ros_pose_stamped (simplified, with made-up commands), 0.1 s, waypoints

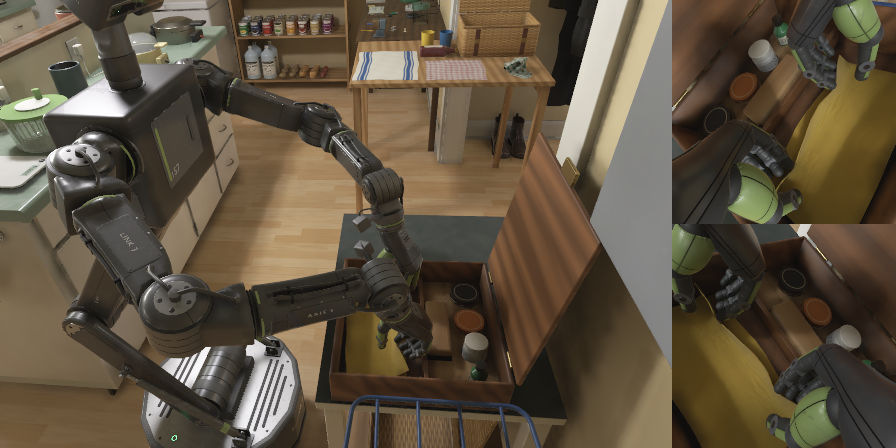R 560 -219 54, -33 -1 -95, 81 50 -29, 24, tips 15 27 124, 21 65 126, 4 67 125, -13 67 122, -28 67 110. L 538 -71 53, -34 -2 -94, -88 37 31, 23, tips 15 -28 125, 21 -66 126, 4 -66 126, -12 -65 122, -29 -68 110. Base. Camera 589 -779 761, -17 78 -60, 98 18 -5
right_pose: {position: {x: 0.5602, y: -0.2193, z: 0.0535}, orientation: {x: -0.490, y: -0.856, z: 0.088, w: 0.140}}
right_gripper: {position: 0.0240}
right_thumb: {thumb_x: 0.0149, thumb_y: 0.0273, thumb_z: 0.1242}
right_index: {index_x: 0.0213, index_y: 0.0653, index_z: 0.1261}
right_middle: {middle_x: 0.0037, middle_y: 0.0672, middle_z: 0.1254}
right_ring: {ring_x: -0.0128, ring_y: 0.0672, ring_z: 0.1223}
right_little: {little_x: -0.0282, little_y: 0.0670, little_z: 0.1098}
left_pose: {position: {x: 0.5378, y: -0.0707, z: 0.0531}, orientation: {x: 0.555, y: -0.814, z: -0.088, w: 0.150}}
left_gripper: {position: 0.0226}
left_thumb: {thumb_x: 0.0154, thumb_y: -0.0282, thumb_z: 0.1246}
left_index: {index_x: 0.0211, index_y: -0.0658, index_z: 0.1257}
left_middle: {middle_x: 0.0043, middle_y: -0.0659, middle_z: 0.1257}
left_ring: {ring_x: -0.0125, ring_y: -0.0648, ring_z: 0.1220}
left_little: {little_x: -0.0287, little_y: -0.0683, little_z: 0.1099}
base: {forward: 0.0000, left: 0.0000, turn_left: 0.000}

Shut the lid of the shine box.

right_pose: {position: {x: 0.5612, y: -0.2197, z: 0.0539}, orientation: {x: -0.491, y: -0.856, z: 0.089, w: 0.140}}
right_gripper: {position: 0.0291}
right_thumb: {thumb_x: 0.0153, thumb_y: 0.0239, thumb_z: 0.1241}
right_index: {index_x: 0.0214, index_y: 0.0685, index_z: 0.1256}
right_middle: {middle_x: 0.0037, middle_y: 0.0693, middle_z: 0.1254}
right_ring: {ring_x: -0.0129, ring_y: 0.0693, ring_z: 0.1219}
right_little: {little_x: -0.0273, little_y: 0.0709, little_z: 0.1089}
left_pose: {position: {x: 0.5386, y: -0.0708, z: 0.0530}, orientation: {x: 0.555, y: -0.813, z: -0.088, w: 0.150}}
left_gripper: {position: 0.0290}
left_thumb: {thumb_x: 0.0153, thumb_y: -0.0249, thumb_z: 0.1247}
left_index: {index_x: 0.0211, index_y: -0.0695, index_z: 0.1252}
left_middle: {middle_x: 0.0041, middle_y: -0.0681, middle_z: 0.1251}
left_ring: {ring_x: -0.0124, ring_y: -0.0689, ring_z: 0.1211}
left_little: {little_x: -0.0283, little_y: -0.0711, little_z: 0.1095}
base: {forward: 0.0000, left: -0.0002, turn_left: 0.000}
